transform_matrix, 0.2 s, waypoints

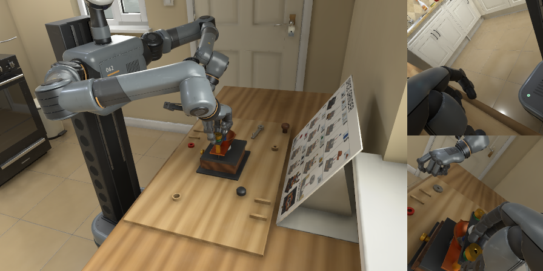R 611 -131 153, -3 14 -99, -9 99 14, 29, tips 17 24 124, 26 70 125, 6 70 125, -13 40 66. L 379 119 51, 0 1 -100, 33 94 1, 30, tips 17 -15 108, 27 -78 109, 6 -44 74, -13 -40 66. Base. Camera 1004 -778 610, -48 71 -52, 85 53 -7
right matrix: -0.996 -0.087 -0.027 0.611 -0.090 0.986 0.139 -0.131 0.015 0.141 -0.990 0.153; gripper: 0.029; thumb: 0.017 0.024 0.124; index: 0.026 0.070 0.125; middle: 0.006 0.070 0.125; ring: -0.013 0.040 0.066
left matrix: -0.943 0.332 -0.002 0.379 0.332 0.943 0.010 0.119 0.005 0.008 -1.000 0.051; gripper: 0.030; thumb: 0.017 -0.015 0.108; index: 0.027 -0.078 0.109; middle: 0.006 -0.044 0.074; ring: -0.013 -0.040 0.066
base: 0.000 0.000 0.000

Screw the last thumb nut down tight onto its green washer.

right matrix: -0.998 -0.061 -0.024 0.611 -0.063 0.988 0.140 -0.131 0.015 0.141 -0.990 0.153; gripper: 0.020; thumb: 0.017 0.030 0.124; index: 0.026 0.065 0.125; middle: 0.006 0.064 0.125
left matrix: -0.943 0.332 -0.002 0.378 0.332 0.943 0.009 0.120 0.005 0.008 -1.000 0.052; thumb: 0.017 -0.014 0.108; middle: 0.006 -0.044 0.075
base: 0.000 0.000 0.001
